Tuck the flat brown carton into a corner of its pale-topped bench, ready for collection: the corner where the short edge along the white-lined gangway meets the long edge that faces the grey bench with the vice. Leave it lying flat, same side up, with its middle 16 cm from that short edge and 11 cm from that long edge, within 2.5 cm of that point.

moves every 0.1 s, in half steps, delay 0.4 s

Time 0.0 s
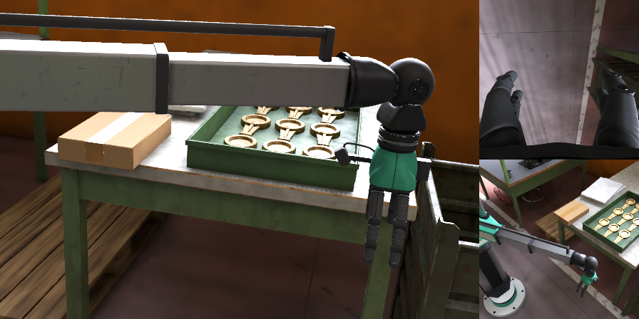C521 R557609458500600500522500597126t518426647i518574647m482574647r482426647e533547454

hold
R494500508500498500500
R483500523500494500500
R467500547500488500500
R449500570502482499500
R440500583503478500500
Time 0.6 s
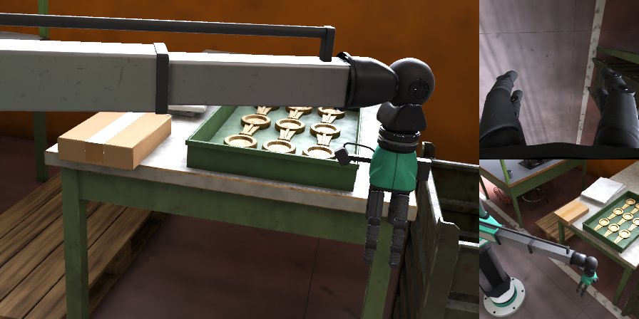C521 R556609459500600500521500598126t518426647i518574647m482574647r482426647e532547454

R437500586501476502500
R437500586500476500500
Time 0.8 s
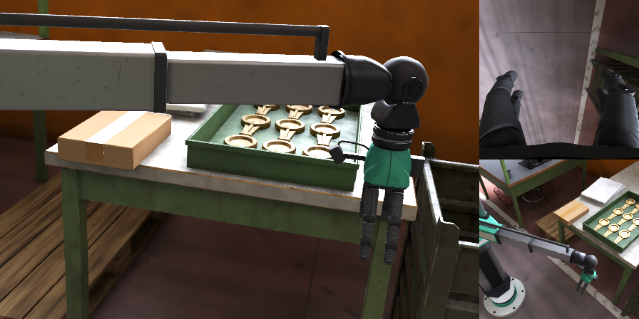C521 R554609464500600500518500598126t518426647i518574647m482574647r482426647e529547458

R437500586502478499500
R437500586503478500500
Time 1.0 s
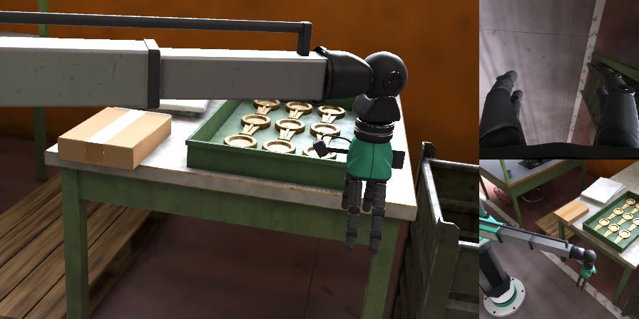C521 R547609473500600501510499600126t518426647i518574647m482574647r482426647e523547466

R437500586501476502500
R437500586501476502500
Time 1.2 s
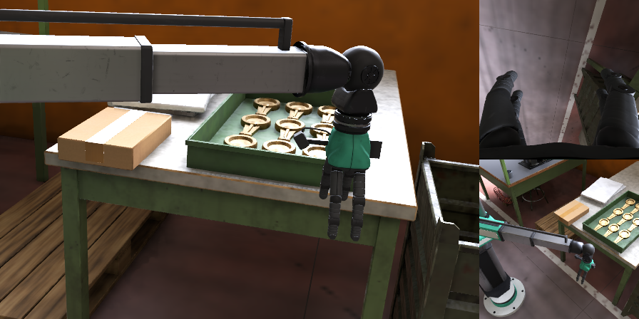C521 R540609482500600501500499600126t518426647i518574647m482574647r482426647e516547474

R438500588503476500500
R438500588503478500500
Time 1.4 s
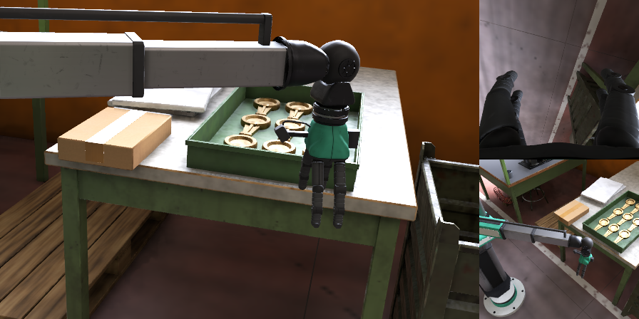C521 R533609492500600502492499600126t518426647i518574647m482574647r482426647e510547482

R437500586501478502500
R437500586501476502500
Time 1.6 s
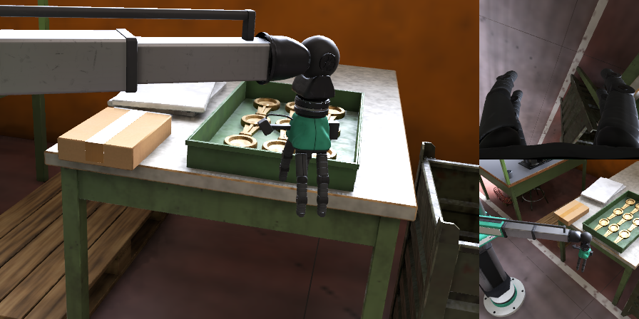C521 R526609501500600502482498598126t518426647i518574647m482574647r482426647e503547490

R438500585501476502500
R438500585501478502500
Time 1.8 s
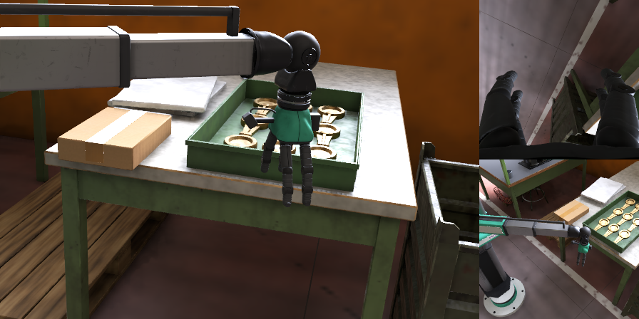C521 R519609511500600502474498597126t518426647i518574647m482574647r482426647e497547499

R437500586503478500500
R438500588503476500500
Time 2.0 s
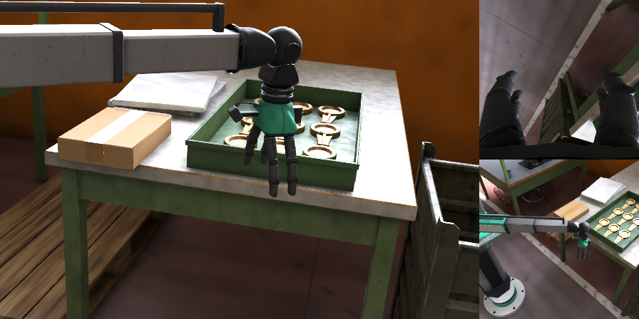C521 R512609521499600502465497594126t518426647i518574647m482574647r482426647e491547507

R438500588501476502500
R438500588501478502500
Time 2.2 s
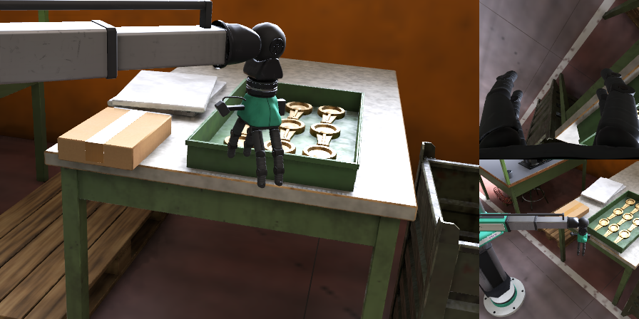C521 R506609530499600503457497590126t518426647i518574647m482574647r482426647e486547515

R437500586501478502500
R437500586501476502500
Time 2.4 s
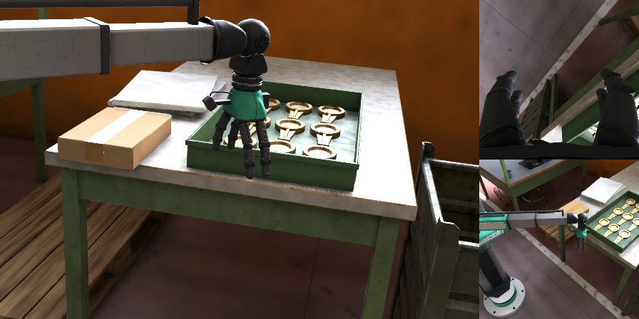C521 R499609540499600503449496586126t518426647i518574647m482574647r482426647e479547523

R438500585501476502500
R438500585503478503500
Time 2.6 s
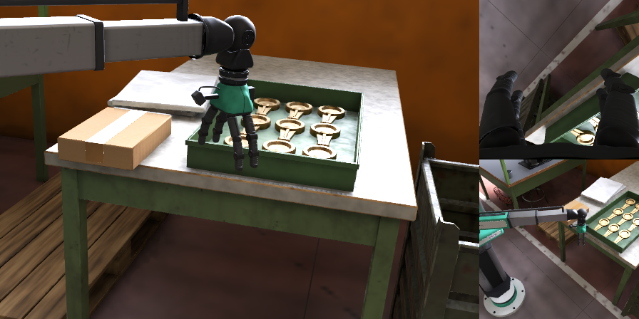C521 R492609550498600503442496581126t518426647i518574647m482574647r482426647e474547532

R438500588503478503500
R438500588501476502500
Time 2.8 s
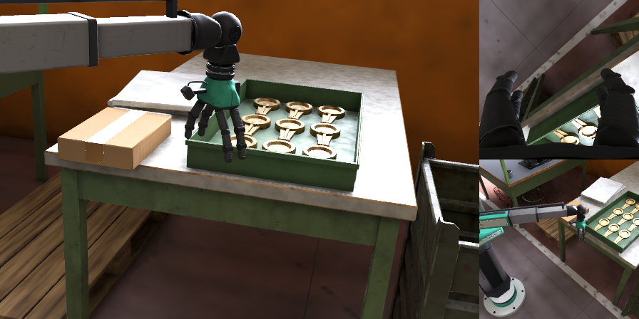C521 R483609561497600503433496574126t518426647i518574647m482574647r482426647e468547540

R437500586501476502500
R437500586501478502500
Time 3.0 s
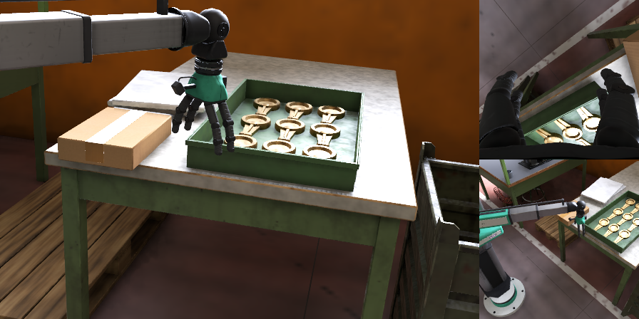C521 R478609568496600503429495570126t518426647i518574647m482574647r482426647e463547549

R438500588501478502500
R438500588501476502500
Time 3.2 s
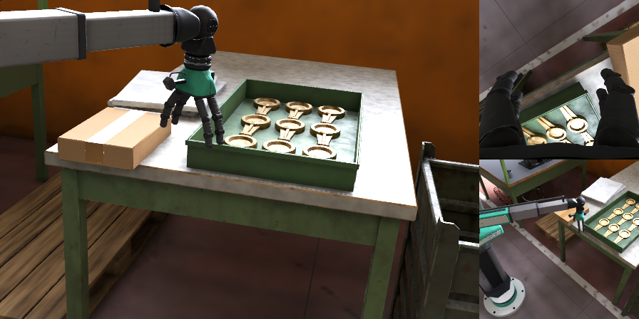C521 R471609578495600503422494563126t518426647i518574647m482574647r482426647e458547558

R437500586501476502500
R437500586501478502500
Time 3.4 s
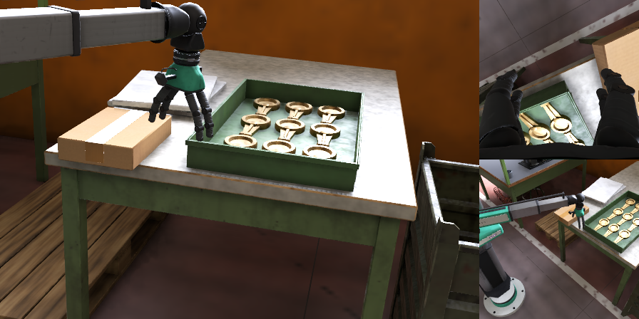C521 R464609588494600503417494556126t518426647i518574647m482574647r482426647e452547566

R437500586501478502500
R438500585501476502500
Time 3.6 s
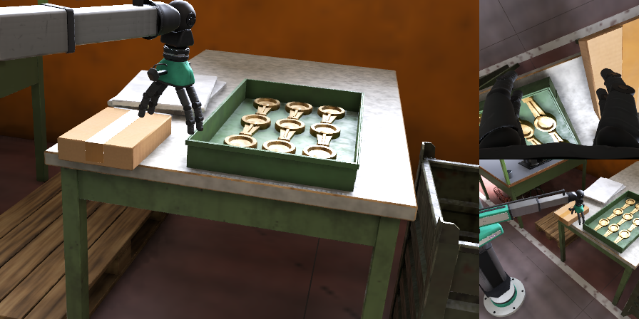C521 R457609597494600503413493548126t518426647i518574647m482574647r482426647e447547575

R441500582501478502500
R452500567501482502500
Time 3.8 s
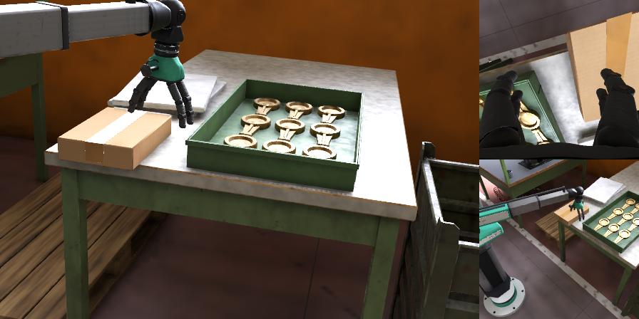C521 R449609609493600502408493538126t518426647i518574647m482574647r482426647e441547585

R468500543501488502500
R484500522
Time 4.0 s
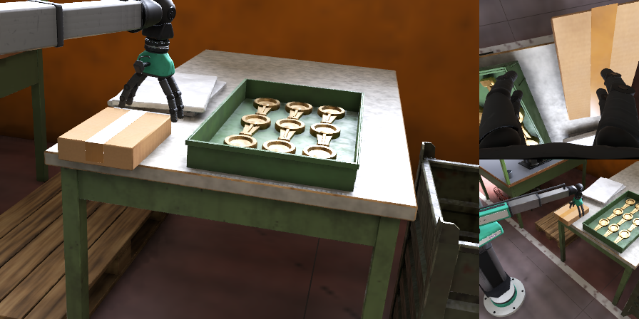C521 R443609617493600502406492532126t518426647i518574647m482574647r482426647e435547594

hold
R498500501
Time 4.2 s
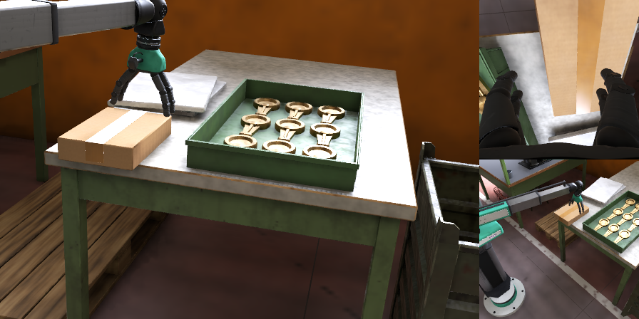C521 R438609625492600502403492525126t518426647i518574647m482574647r482426647e431547601

hold
hold
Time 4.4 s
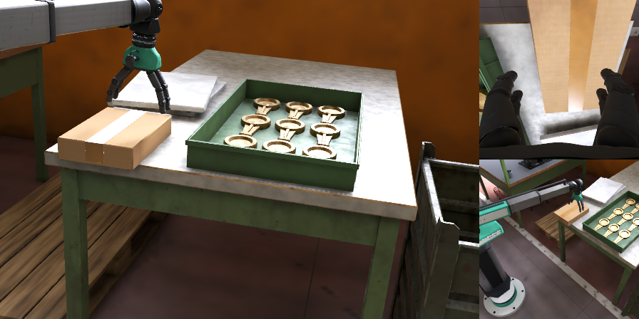C521 R436609627492600502403492523126t518426647i518574647m482574647r482426647e430547604

R500506500500498500500
R500520500e500520500
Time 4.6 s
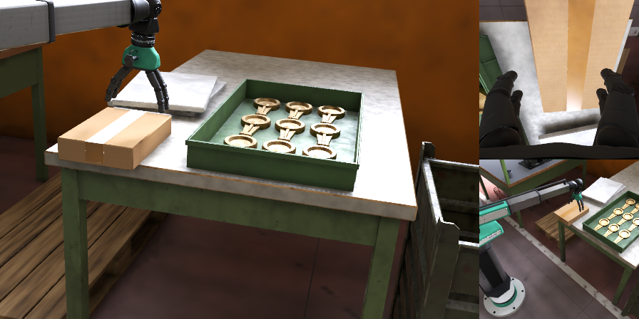C521 R436609627492600502403491523126t518426647i518574647m482574647r482426647e429547604

R500536500500500500500e500534500
R500546500e500542500
R500548500e500544500
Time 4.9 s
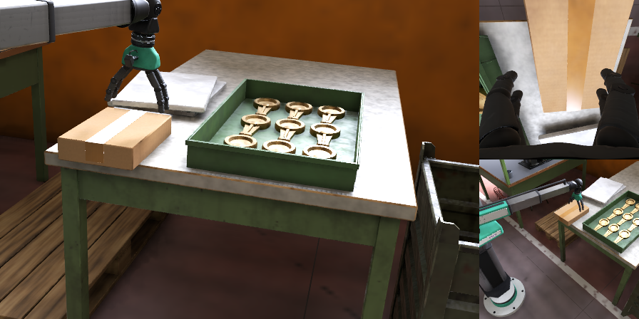C521 R436609627492600502403491522126t518426647i518574647m482574647r482426647e429548604

R500542500e500542500
R500528500e501528502
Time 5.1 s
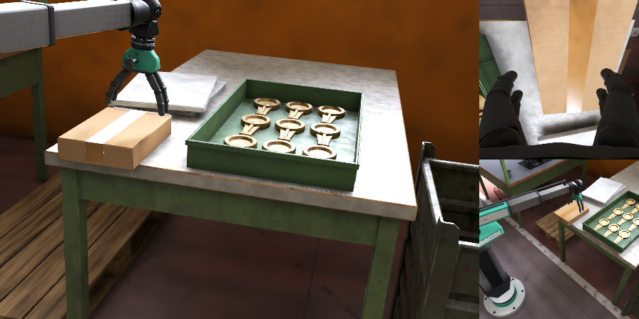C521 R436613627492600502403491522126t518426647i518574647m482574647r482426647e429552604

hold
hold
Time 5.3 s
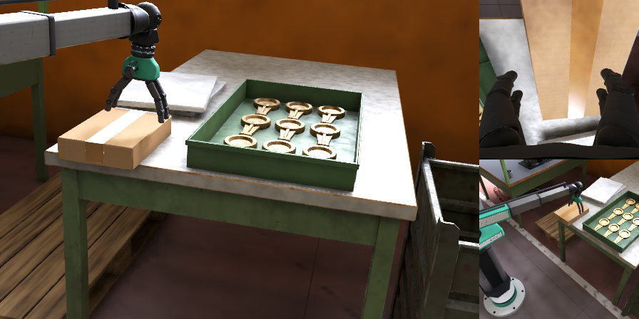C521 R436618627492600502403491522126t518426647i518574647m482574647r482426647e429557604

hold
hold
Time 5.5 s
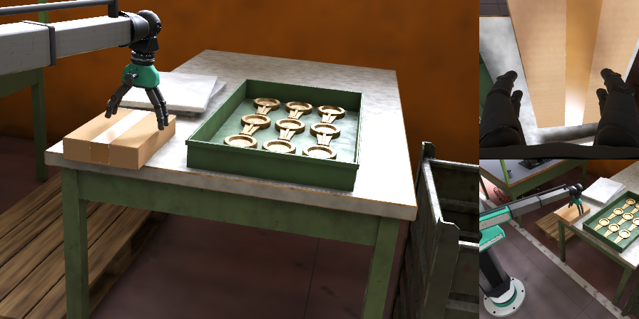C521 R436622627492600502403491522126t518426647i518574647m482574647r482426647e429560604

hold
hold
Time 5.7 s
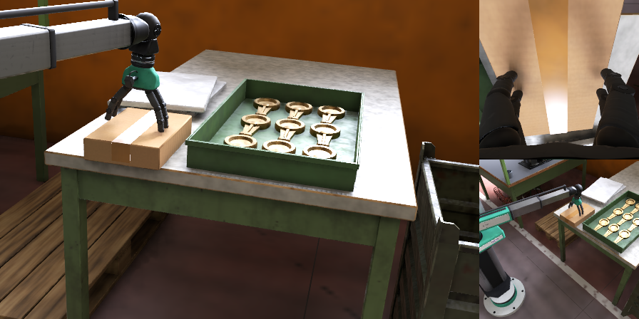C521 R436621627492600502403491522126t518426647i518574647m482574647r482426647e429560604

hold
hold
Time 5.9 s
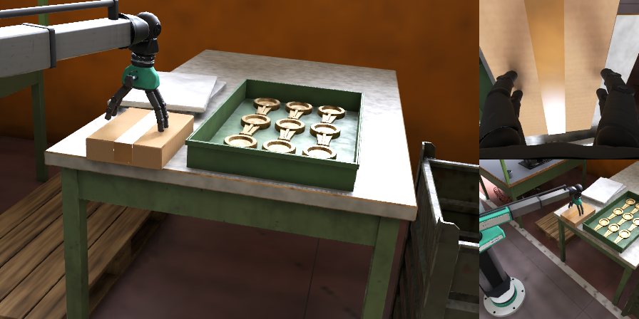C521 R436621627492600502403491522126t518426647i518574647m482574647r482426647e429560604

hold
R532500507
R563500515500498500500
R571502518
R560500514500498500500
R535500507
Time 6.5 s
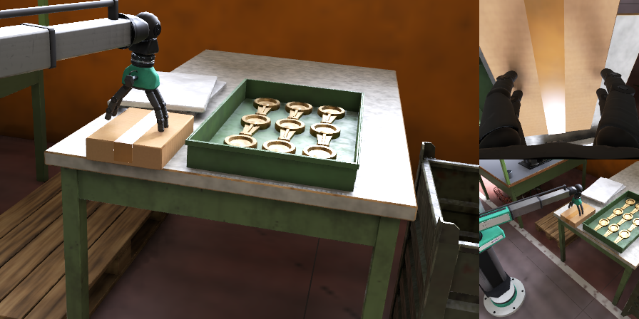C521 R436621627492600502403491522126t518426647i518574647m482574647r482426647e432560604

R513500502
R500498500
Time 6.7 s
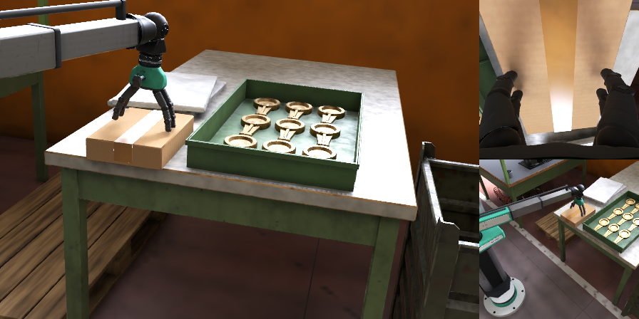C521 R444622629491600502403491522126t518426647i518574647m482574647r482426647e439560607

hold
hold
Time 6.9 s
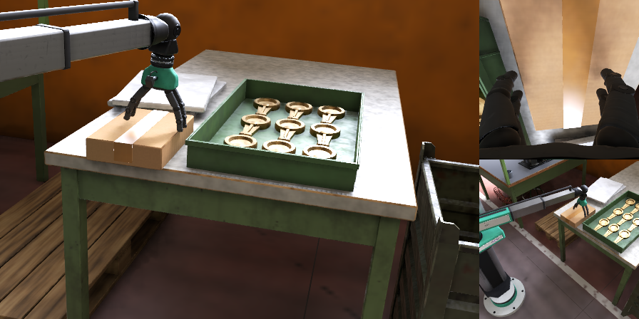C521 R450622631491600502403491521126t518426647i518574647m482574647r482426647e443560608

R500502500
hold
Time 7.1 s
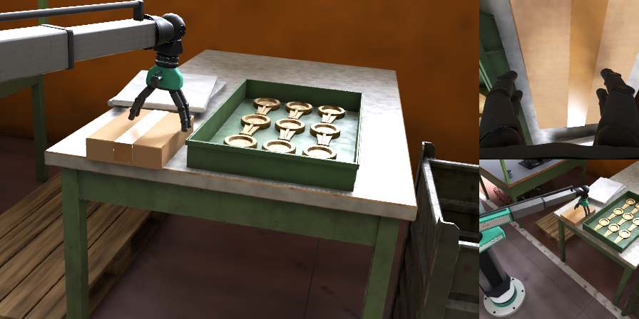C521 R451621631491600502403491521126t518426647i518574647m482574647r482426647e443560608

R500504500
R500506500
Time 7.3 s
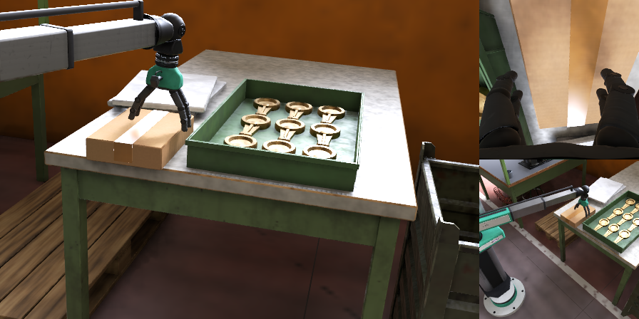C521 R451621631491600502403491521126t518426647i518574647m482574647r482426647e443560608

R500508500
R500508500
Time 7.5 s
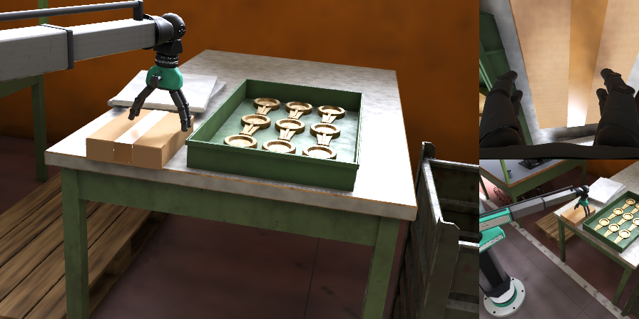C521 R451622631492600502403491521126t518426647i518574647m482574647r482426647e443560608

R500508500
R500508500
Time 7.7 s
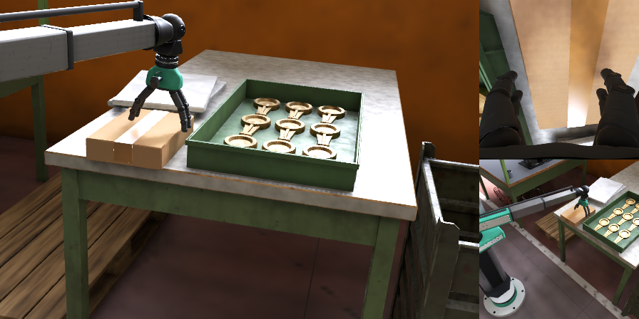C521 R451622631492600502403491521126t518426647i518574647m482574647r482426647e443561608

R500510500
R500510500
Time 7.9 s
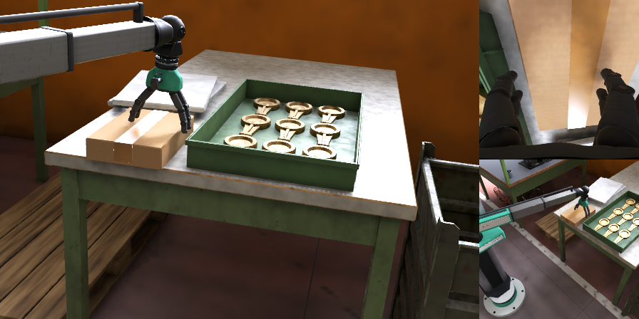C521 R451623631492600502403491521126t518426647i518574647m482574647r482426647e443562608

R500508500
R500508500
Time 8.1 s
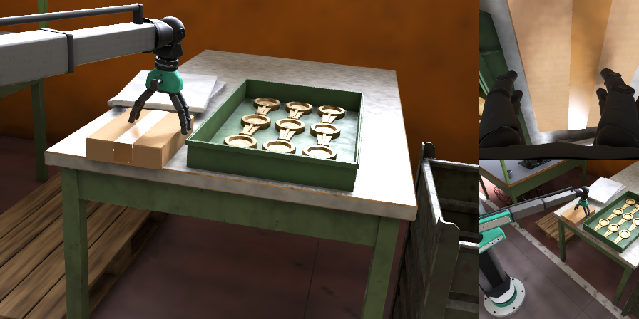C521 R451624631492600502403491521126t518426647i518574647m482574647r482426647e443563608

R500508500
R500508500
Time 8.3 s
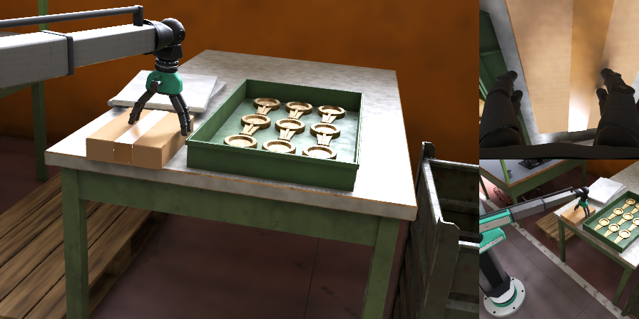C521 R451625631492600502403491521126t518426647i518574647m482574647r482426647e443564608

hold
R498506501i500498501m500498501
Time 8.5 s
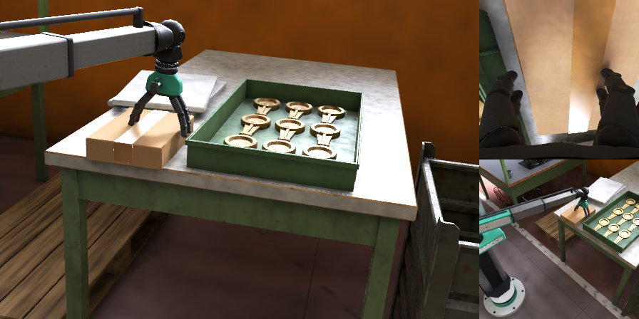C521 R451626631491600502403491521126t518426647i518574647m482574647r482426647e443565608

hold
Ri500497501m500497501
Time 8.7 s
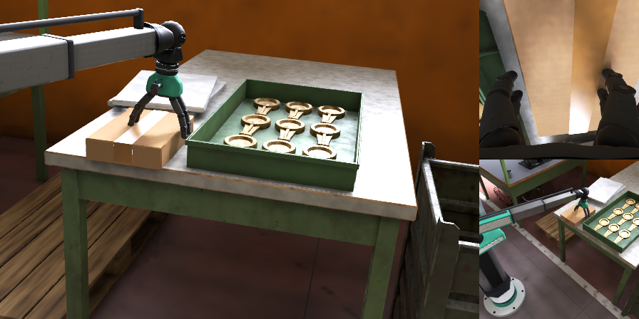C521 R451627631490600502403490521126t518426647i518576646m482576646r482426647e444566608

hold
Ri500496502m500496502
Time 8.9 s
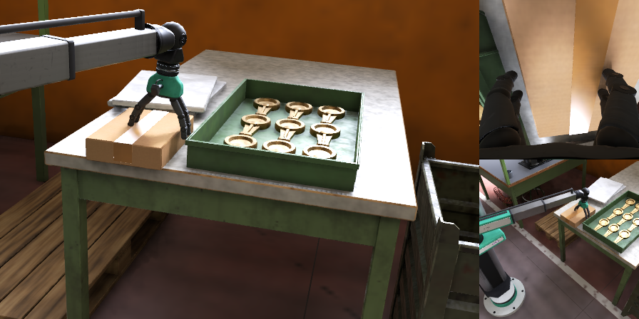C521 R451627631490599502403489521126t518426647i518576646m482576646r482426647e445566608

Rm500496502
Ri500496502
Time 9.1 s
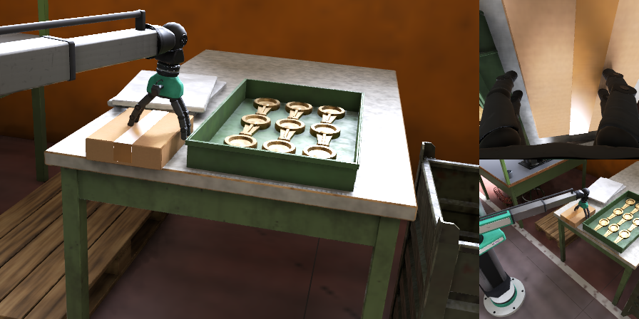C521 R451627631489599503403489521126t518426647i518576646m482576646r482426647e445566608

R497504503i500495502m500495502
R490504506
R478504511i500495502m500495502
R463504519i500496502m500496502
R451506526
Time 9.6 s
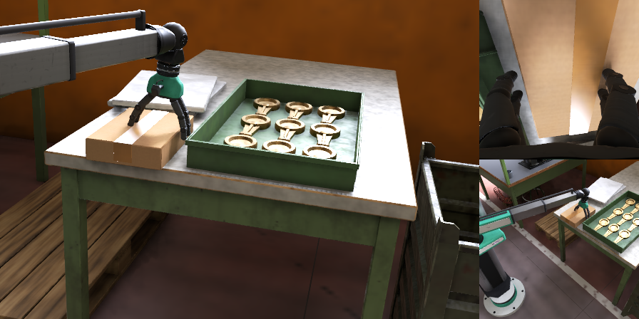C521 R451627631489599503403489521126t518426647i518575646m482575646r482426647e445566608

R448506529
R447506530498502491500i500499501m500499501
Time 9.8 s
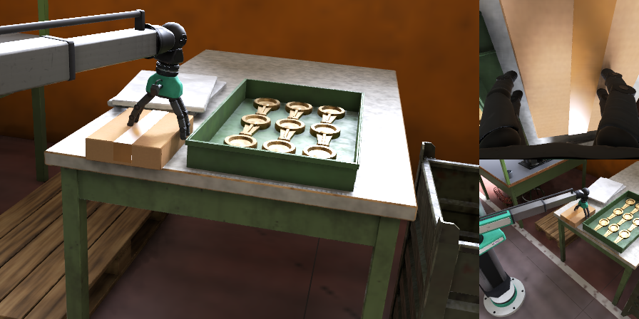C521 R449627631488599503403488521126t518426647i518573647m482573647r482426647e444566608

R447504530
R447504530m500500501
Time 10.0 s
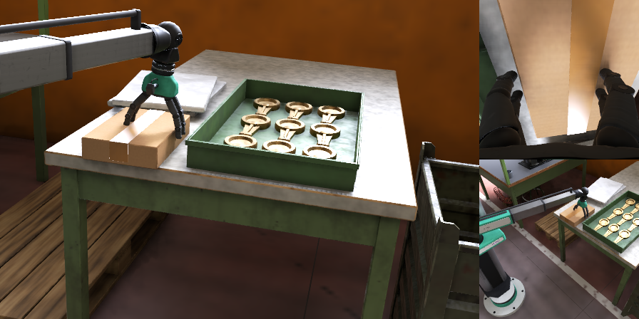C521 R444627633488599503403488521126t518426647i518572647m482572647r482426647e440566610

R447506527i500499500m500499500
R448506526499502493500
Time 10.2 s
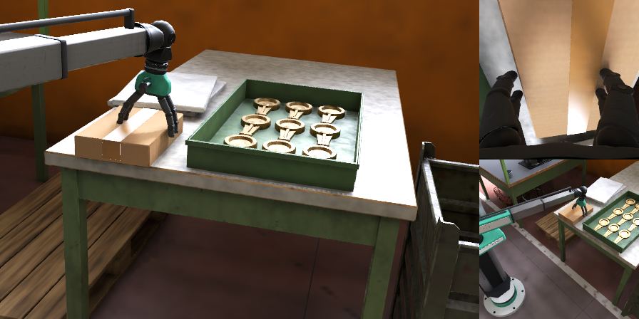C521 R439627636488599503403487521126t518426647i518572647m482572647r482426647e435566612

R448506529i500499500m500499500
R454504526
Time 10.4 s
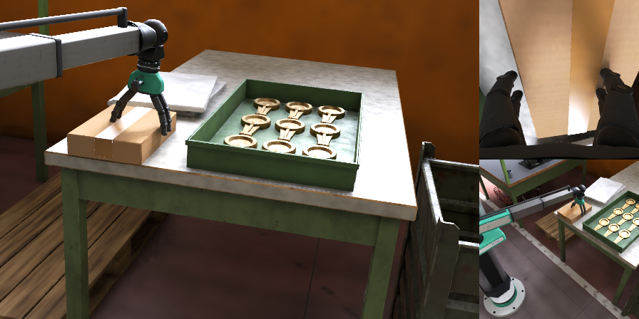C521 R434627639488599502403488521126t518426647i518574647m482574647r482426647e430566615

R466504519
R479504513i500500501
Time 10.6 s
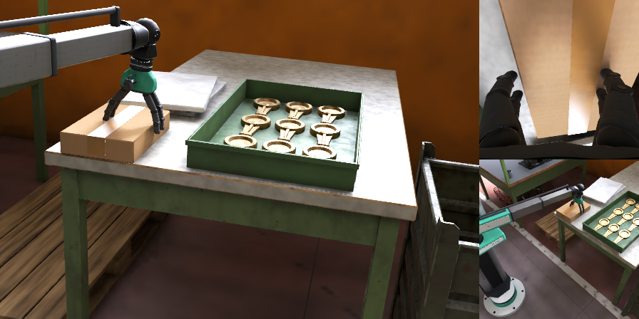C521 R429627641488599503403487522126t518426647i518572647m482573647r482426647e426566617

R488504508
Rm500500501
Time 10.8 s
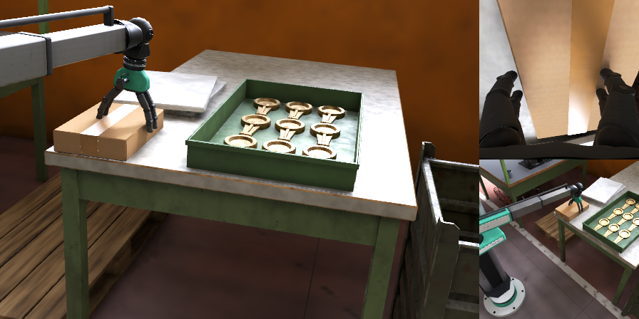C521 R425627643488599503403488522126t518426647i518573647m482573647r482426647e422566619

hold
Ri500501500m500501500
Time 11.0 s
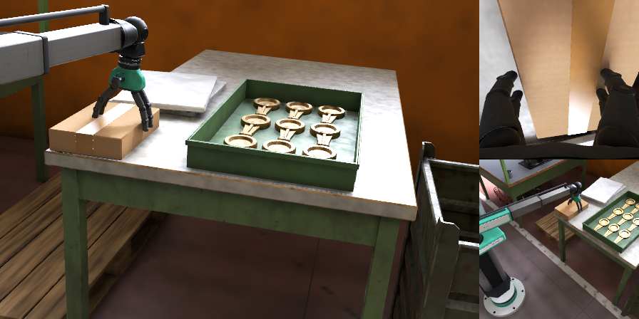C521 R423627644488599503403488522126t518426647i518573647m482573647r482426647e420566620

hold
hold
R494500505m500499500
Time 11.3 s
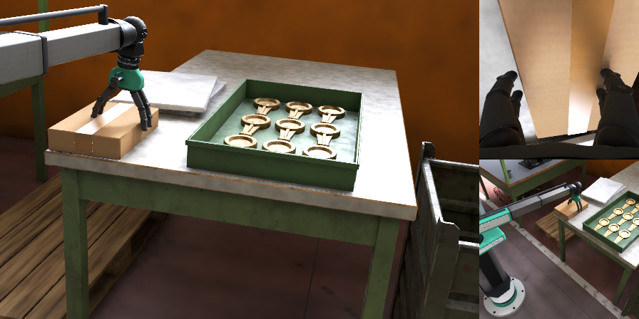C521 R423627644488599503403488522126t518426647i518573647m482574647r482426647e420566620

R494488505e481484506
R494472505i500500499e481468506
R497454500e487460503
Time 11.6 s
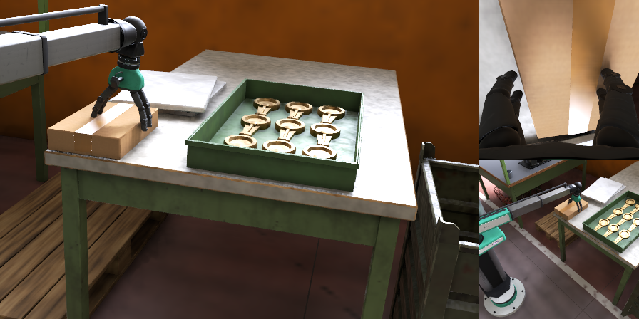C521 R423627644488599503403488522126t518426647i518574647m482574647r482426647e420566620

R500444497m500501500e496456501
R500442500e498456501
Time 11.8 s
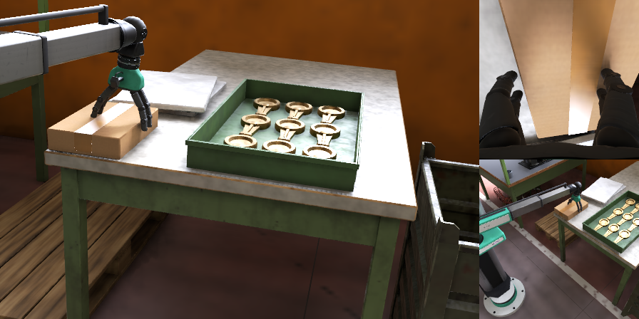C521 R422626644488599503403488522126t518426647i518574647m482574647r482426647e419565620

R500442500e498456501
R500444500e498456501
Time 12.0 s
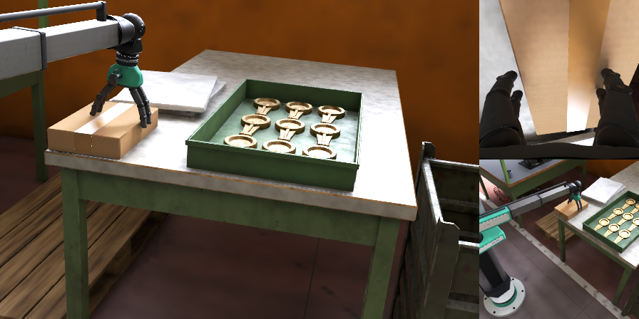C521 R422623645490600502403490522126t518426647i518574647m482573647r482426647e418560620

R500444500e498456501
R500446500e500456503
